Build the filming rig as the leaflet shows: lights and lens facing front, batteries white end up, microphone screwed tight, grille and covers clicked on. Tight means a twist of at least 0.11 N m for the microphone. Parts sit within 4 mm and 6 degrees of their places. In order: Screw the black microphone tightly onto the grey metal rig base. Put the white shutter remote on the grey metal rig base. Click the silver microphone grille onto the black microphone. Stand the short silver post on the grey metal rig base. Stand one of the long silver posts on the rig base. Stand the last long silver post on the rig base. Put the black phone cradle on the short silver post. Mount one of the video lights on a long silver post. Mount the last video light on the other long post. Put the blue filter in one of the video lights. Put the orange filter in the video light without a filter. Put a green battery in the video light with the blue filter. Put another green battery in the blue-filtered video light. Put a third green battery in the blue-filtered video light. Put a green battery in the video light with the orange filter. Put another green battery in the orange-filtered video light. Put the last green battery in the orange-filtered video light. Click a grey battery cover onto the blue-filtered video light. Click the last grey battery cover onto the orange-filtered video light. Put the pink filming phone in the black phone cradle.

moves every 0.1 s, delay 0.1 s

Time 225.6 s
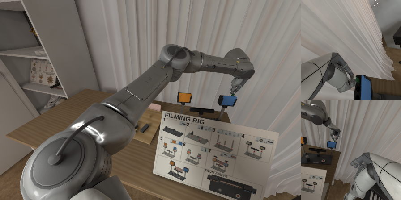C533 R634569306474595514556504583104t509490633i525612635m507613635r489613631e644559199 L627586405500599512409505459001t517461634i518437635m507452568r489453560e520531356 E546533

L499505497
L499504497
L498504497
L498504497
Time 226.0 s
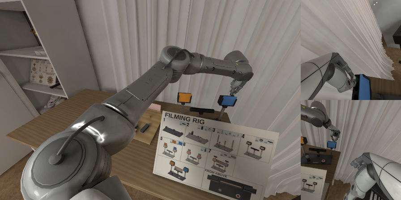C533 R634569306474595514556504583104t509490633i525612635m507613635r489613631e644559199 L627588404500599512409505459001t517461634i518437635m507452568r489453560e520532357 E546533

L498504497
L499504497
L499505497
hold
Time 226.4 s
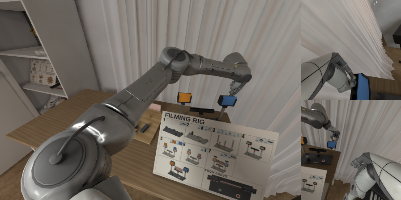C533 R634569306474595514556504583104t509490633i525612635m507613635r489613631e644559200 L627590404500599512409505459001t517461634i518437635m507452568r489453560e520533357 E546533

hold
hold
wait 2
L498500497
hold
